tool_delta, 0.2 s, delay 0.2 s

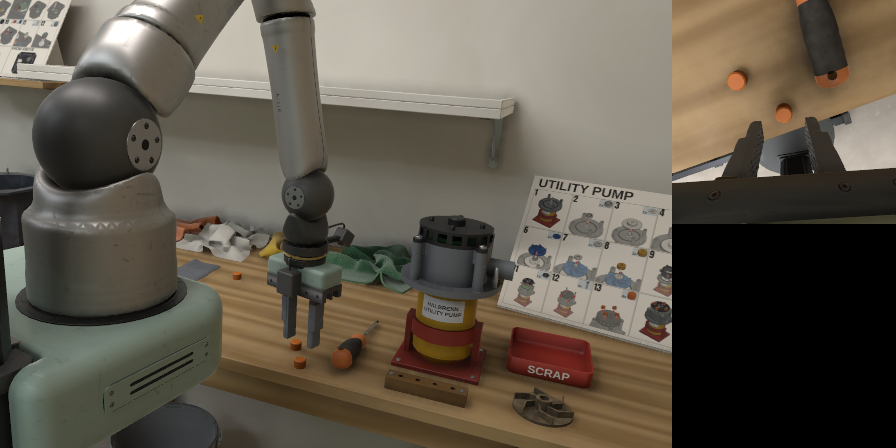R -28 392 816, 1 100 0, 79 -1 -61, 38. Base. Camera 448, 2 25 97, 100 -7 0

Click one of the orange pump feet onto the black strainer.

R500500504500499500500 B500500500
